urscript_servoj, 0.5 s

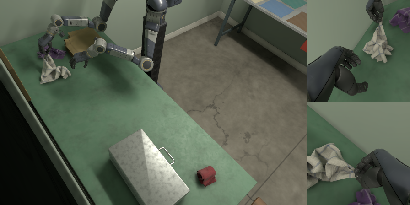R joints -1 40 10 68 3 -65 -13, 670 -219 922, 10 1 -99, 99 8 10, 0, tips 15 49 120, 20 56 125, 3 56 124, -13 53 122, -28 54 110. L joints 31 40 -61 93 35 -62 3, 562 45 961, 17 -12 -98, -81 55 -21, 50, tips 15 -14 124, 21 -79 125, 4 -79 125, -13 -80 121, -28 -82 109. Torso joints 637. Base. Camera 937 1108 2041, -43 -40 -80, -77 63 10
servoj([-0.0249, 0.6916, 0.1764, 1.1790, 0.0538, -1.1300, -0.2350]) # right
rq_move(255) # right
set_thumb([0.015, 0.049, 0.120]) # right
set_index([0.020, 0.056, 0.125]) # right
set_middle([0.003, 0.056, 0.124]) # right
set_ring([-0.013, 0.053, 0.122]) # right
set_little([-0.028, 0.054, 0.110]) # right
servoj([0.5464, 0.6970, -1.0592, 1.6209, 0.6029, -1.0742, 0.0497]) # left
rq_move(123) # left
set_thumb([0.015, -0.014, 0.124]) # left
set_index([0.021, -0.079, 0.125]) # left
set_middle([0.004, -0.079, 0.125]) # left
set_ring([-0.013, -0.080, 0.121]) # left
set_little([-0.028, -0.082, 0.109]) # left
set_torso([0.637])
set_base([0.000, 0.000, 0.0000])

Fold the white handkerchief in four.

servoj([-0.0017, 0.6795, 0.1815, 1.3559, 0.1215, -1.2392, -0.2996]) # right
set_thumb([0.019, 0.065, 0.112]) # right
set_index([0.020, 0.042, 0.119]) # right
set_middle([0.004, 0.049, 0.121]) # right
set_ring([-0.013, 0.052, 0.122]) # right
set_ring([-0.013, -0.079, 0.121]) # left
set_little([-0.028, -0.081, 0.109]) # left
set_base([0.000, 0.000, -0.0002])
